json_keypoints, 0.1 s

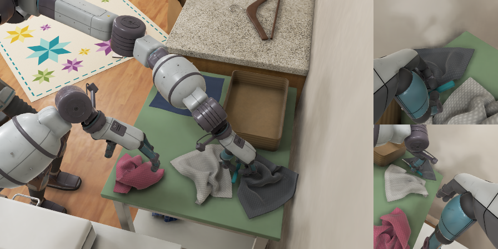R 699 -291 208, 0 0 -100, 100 0 0, 119, tips 21 -14 152, 30 130 154, 6 130 155. L 1006 -147 35, -1 0 -100, -100 7 1, 0, tips 24 -43 133, 28 -71 136, 9 -56 78. Camera 1004 -855 1079, -16 63 -76, 97 23 -1
{"right": {"points": [698.7, -291.5, 328.4, 629.3, -291.5, 208.3, 768.3, -291.5, 208.4], "thumb": [21.3, -13.6, 151.9], "index": [30.0, 129.6, 153.6], "middle": [5.7, 130.2, 154.5]}, "left": {"points": [1006.8, -147.8, 154.7, 995.8, -146.8, 34.8, 1015.7, -148.2, 34.6], "thumb": [24.2, -42.9, 133.3], "index": [27.6, -70.5, 135.9], "middle": [8.9, -55.6, 78.3]}}

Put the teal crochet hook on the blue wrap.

{"right": {"points": [698.6, -291.2, 328.4, 629.3, -291.3, 208.3, 768.3, -291.3, 208.5]}, "left": {"points": [1005.8, -147.5, 158.7, 994.6, -146.4, 38.8, 1014.9, -147.9, 38.6], "thumb": [25.1, -47.8, 131.1], "index": [28.1, -66.0, 133.6], "middle": [8.9, -55.7, 78.1]}}
